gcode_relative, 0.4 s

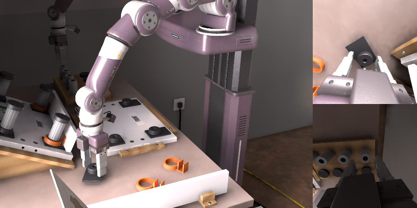R 464 -504 138, -1 0 -100, 11 -99 0, 56. L 535 300 30, 0 0 -100, 38 -93 0, 62. Base. Camera 772 1274 671, -38 -83 -40, -91 41 1

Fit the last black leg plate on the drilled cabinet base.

T2 G91 G1 X0.0 Y-0.1 Z-1.0 A0.0 B0.0 C0.0 S22.3
